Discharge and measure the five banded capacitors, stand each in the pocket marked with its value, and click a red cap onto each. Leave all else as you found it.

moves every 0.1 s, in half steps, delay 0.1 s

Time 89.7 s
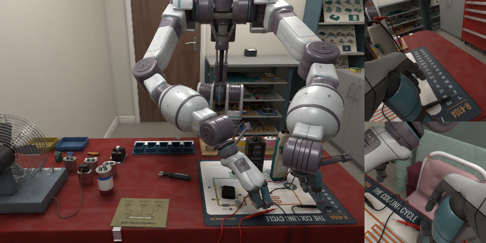C523 R561632403532594510530500404009t524537633i526580636m508554593e467559513 L606630412535594495487500401093t525502655i530376655m507401653e624540478

Lt497508498i502496499m501481500
Lm500491499
hold
R498498501 L501498502500498500500t500497501i500502500m500501499
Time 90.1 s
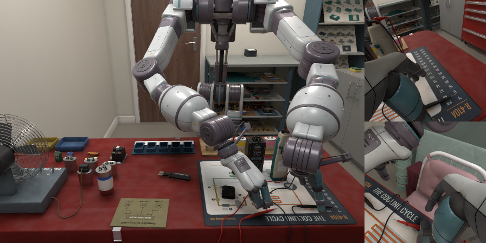C523 R561632403532594510530500404009t524537633i526580636m508554593e467559513 L606630412535594495487500401119t521514652i533371654m509370655e624540478

R484488509 L512492503500488503500t500493502i500506501m500505500
R464474519 L529484506500478503500t500490501i500508500m500508500
R440458530 L549474508500466503500t500489501i501506499m500510501
R424448539e407480532 L558468514499456506500t500490499m500511500
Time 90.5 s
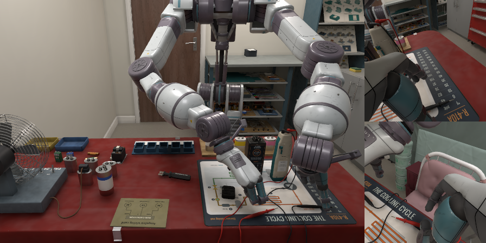C523 R556629406532594510529500404009t524537633i526580636m508554593e463558514 L610628412534594498497499400105t521505654i533381656m509377654e627539479

R408440547e393472540 L573462518498446507500t500490500i501505499m500511500
R401434551e389468548 L580460520498440507500t500490500i500508500m500511500
R395434556501498502500e389466555 L579462526498438507500t500490500i500510500m500511500
R394438562501496502500e393464560 L572464533498438507500t500490500i500510500m500511500
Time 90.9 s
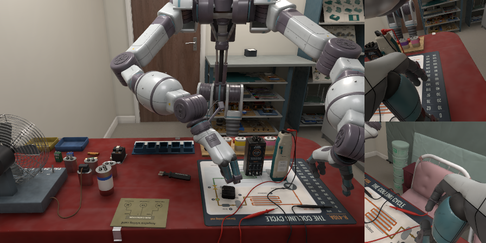C523 R538616415532594509529499404009t524537633i526580636m508554593e442554522 L624621416529595509534498406081t521492654i534390655m509391655e643537482

R389446565501494504500e398460567 L562470543498438507500t500490500i500510500m500510500
R389454568499494506500e403458570 L556474551498438507500t500491500i500511500m500510500
R390462573499492508500 L547482560496438508500t500491500i500511500m500505500
R390470577497490510500 L539488568495436506500t500493500i500505500m500505500
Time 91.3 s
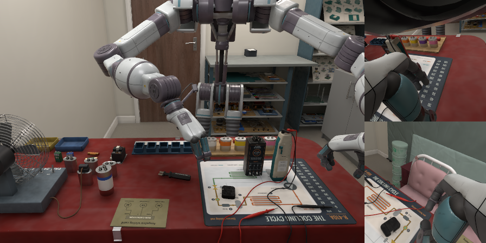C523 R516606428528596508532498405009t524537633i526580636m508554593e422546536 L636615425520596517570498429055t521480653i534403655m509405655e667536493

R390478580498488511500 L530492577495436506500t500498500i500505500m500505500e629484609
R388482581497488512500 L522492583493438508500t500502500i500502500m500501500e625470617
R390486583498488514500 L516496588492438506500t500497499i500505499m500502499e617460623
R390488583496488515500 L508500591494436505500t500499500i500501500m500501500e607452623
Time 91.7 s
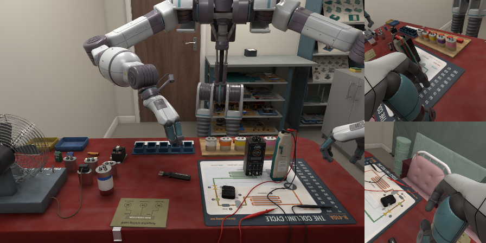C523 R493601444520598506539498408009t524537633i526580636m508554593e405538553 L641613441510598519594497465047t521477653i534409655m509408655e692533514

R390488583495488514500 L502500589494436505500t500498500i500501500
R391492584497488512500 L494502589494438505500t501493499i499503499m500504499
R394488585497486512500 L486500585492438503500t500499500i500499500m500501500
R394492589498486511500e458436604 L478502584492438503500m500499500
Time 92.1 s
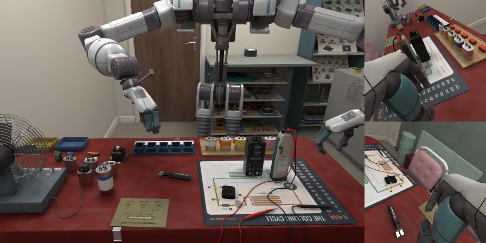C523 R471598460510599503546498411009t524537633i526580636m508554593e392528573 L640613458502599516600497508039t522471653i533412654m509411654e711522537

R397496592497488510500e463432608 L470504583491438502500
R401496591499490508500 L464504579493440500500
R422500579499490506500 L464504565493450500500
R440500560501492504500 L467502550496462501500
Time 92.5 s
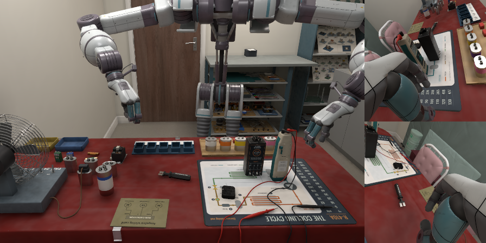C523 R451597479503600501553499415009t524537633i526580636m508554593e385515595 L634614474497599512588497548043t521474653i534410655m509410654e720506553

R454502549500494503500 L470502537496468501500
R455502546500494503500 L472504536497470500500
R456500548501494502500 L469504536497472500500
R459500548501494502500 L469502536497474500500
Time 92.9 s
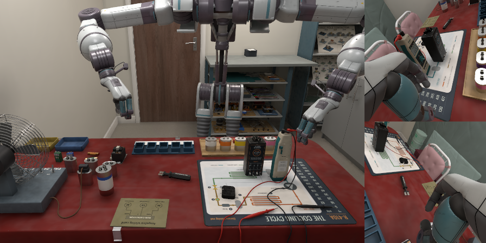C523 R441597489501600500558499418009t524537633i526580636m508554593e383508608 L628615482495600508574498567043t521474653i534410655m509410654e722500558

R462502549 L468502534497474500500
R462502549501496502500 L470502533498474497500
R460502553501494502500 L462504533498470497500
R452504563500492500500 L450508537498464497500
